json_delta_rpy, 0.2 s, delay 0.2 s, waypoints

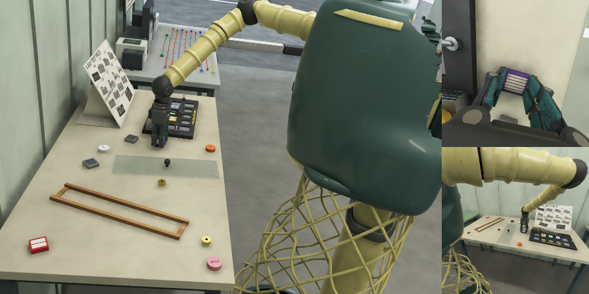R 718 -81 25, 0 0 -100, -28 96 0, 43. Base. Camera -60 1178 835, 33 -81 -48, -89 -44 13

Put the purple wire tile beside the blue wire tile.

{"arm": {"position": {"x": -0.2, "y": 0.2, "z": 10.6}, "rotation": {"roll": 0.1, "pitch": -0.1, "yaw": 0.3}, "grip": 0.28}, "base": {"forward": 0.2, "left": 0.0, "turn_left": -0.1}}
